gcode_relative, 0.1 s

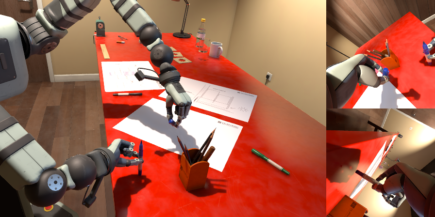R 561 110 70, 58 70 -41, -77 64 1, 2, tips 13 29 105, 13 49 105, 6 37 56, -9 35 49. L 600 238 136, 3 -17 -99, -96 27 -8, 4, tips 13 -27 105, 13 -49 105, 6 -37 55, -8 -35 49. Camera 845 -316 525, -40 77 -50, 87 50 7

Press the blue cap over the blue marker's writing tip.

T1 G91 G1 X0.0 Y0.0 Z0.0 A0.0 B0.0 C0.0 S0.0
T2 G91 G1 X-2.3 Y-10.3 Z5.2 A-5.3 B1.7 C0.8 S0.0
T2 M100 (middle) 0.0 0.0 0.9
